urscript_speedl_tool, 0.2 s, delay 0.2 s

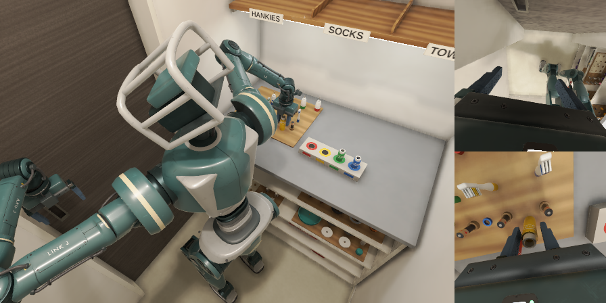R 206 882 921, 0 100 0, 77 1 -64, 40. L -592 692 382, 0 100 0, 72 0 70, 110. Base. Camera 943, -7 76 64, 100 9 0

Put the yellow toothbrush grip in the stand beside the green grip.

speedl(in_tool([0.000, 0.000, -0.004, 0.00, 0.00, 0.00]), a=5) # right
rq_move(212) # right
speedl(in_tool([0.000, 0.000, 0.000, 0.00, 0.00, 0.00]), a=5) # left
rq_move(0) # left
set_base([0.000, 0.000, 0.00])
